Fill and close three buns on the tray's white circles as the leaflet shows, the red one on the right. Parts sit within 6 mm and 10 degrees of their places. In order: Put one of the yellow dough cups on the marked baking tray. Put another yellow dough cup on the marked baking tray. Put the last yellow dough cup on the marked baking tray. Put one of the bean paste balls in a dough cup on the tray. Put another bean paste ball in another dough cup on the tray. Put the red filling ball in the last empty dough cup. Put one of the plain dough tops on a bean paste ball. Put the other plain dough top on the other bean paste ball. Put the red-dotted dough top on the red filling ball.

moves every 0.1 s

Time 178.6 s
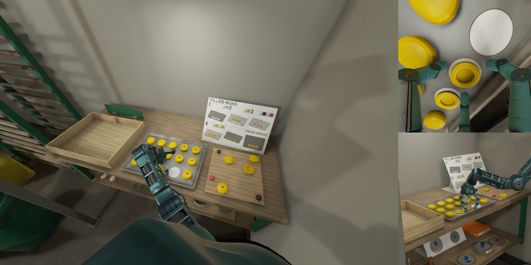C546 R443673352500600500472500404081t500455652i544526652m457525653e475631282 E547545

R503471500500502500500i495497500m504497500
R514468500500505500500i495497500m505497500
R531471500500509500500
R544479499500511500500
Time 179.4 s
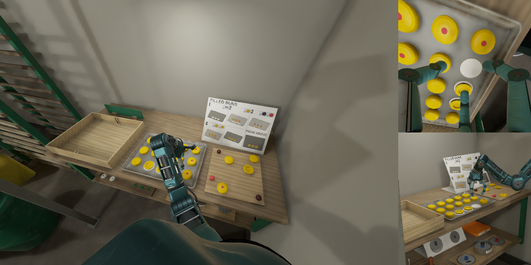C546 R472657350500600500449500414073t500455652i539522653m461522653e486634284 E547545

R552500499500511500500
R552500498499511499500
R553500499499511499500
R553500499500511499500
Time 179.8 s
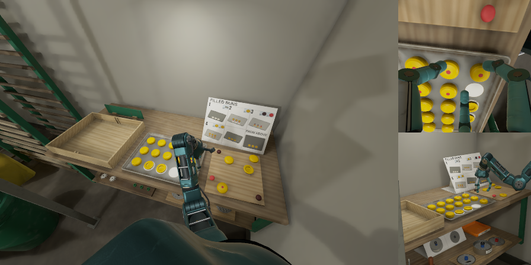C546 R495657350500600500436499424073t500455652i539522653m461522653e496637284 E547545

R553500498500512499500
R553500498500512499500
R553500499500511500500
R552500499500511500500
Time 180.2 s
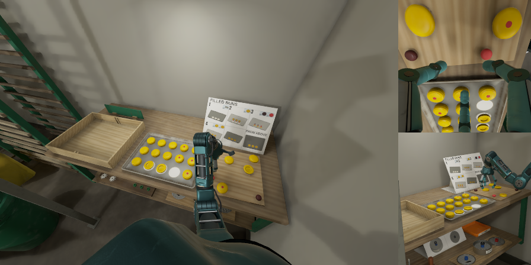C546 R518657349499600500423500436073t500455652i539522653m462522653e506637284 E547545

R552500499500511499500
R552500499500511499500
R553500498500511499500
R553501498500511499500
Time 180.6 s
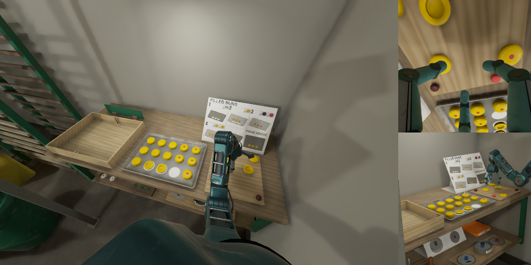C546 R541657348500600500413500450073t500455652i539522653m462522653e516636285 E547545

R552503499500511500500
R549506499500511500500
R546510499501510499500
R538511499501508499500
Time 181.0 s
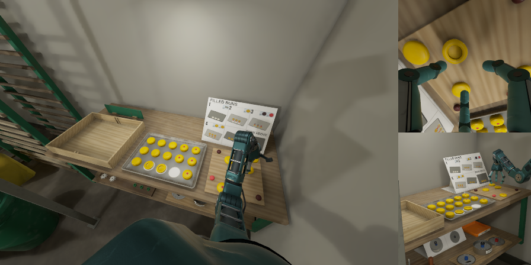C546 R563660347499600500406499465073t500455652i539522653m462522653e525633287 E547545

R527511499500506499500
R515509499500504499500
R506504499
hold
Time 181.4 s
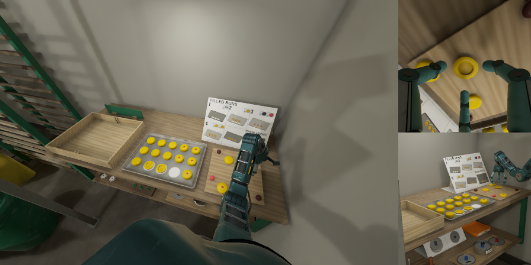C546 R571663346500600500404500471073t500455652i539522653m462522653e529632286 E547545

hold
hold
R499508500
R499516500
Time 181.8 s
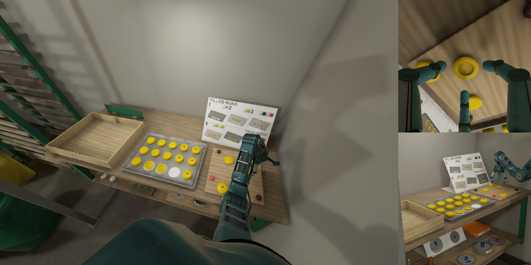C546 R571665346500600500404500471073t500455652i539522653m462522653e528632286 E547545

R499518500
R500516500
R500512500
R500507500
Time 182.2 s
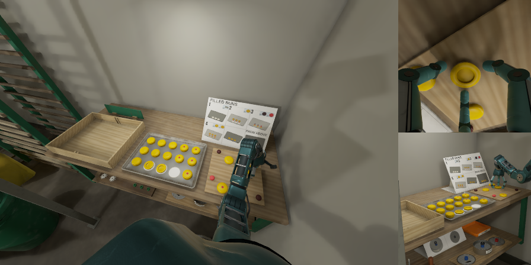C546 R571671346500600500404500471073t500455652i539522653m462522653e528634284 E547545

R500503500
hold
hold
Rt500505500i495497500m505497500
R500499500t500511500i490494500m510494500
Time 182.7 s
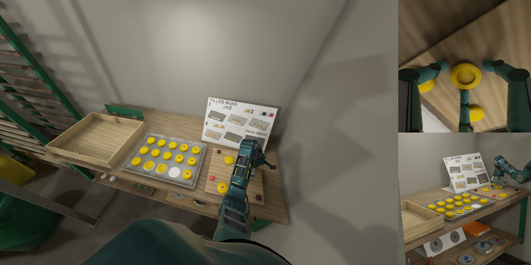C546 R571672346500600500404500471071t500456652i538522653m462522653e528634284 E547545

Rt500512500i489494500m511494500
Rt500512500i489494500m511494500
Rt500501500i497498499m503498499
Rt500501499i495497498m505497498
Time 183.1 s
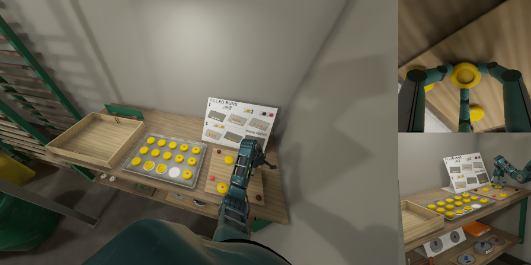C546 R571672346500600500404500471052t500467653i531518654m470517654e528634284 E547545

Ri495497497m505497497
hold
hold
R500499500i496498499m504498499
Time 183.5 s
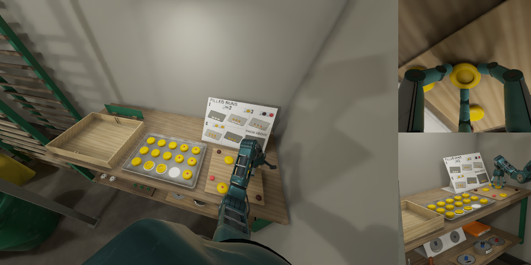C546 R571672346500600500404500471052t500466652i530517652m470517652e528634284 E547545

R500492500
R499484500
R494476500500497500500
R486472500500493500500i497498499
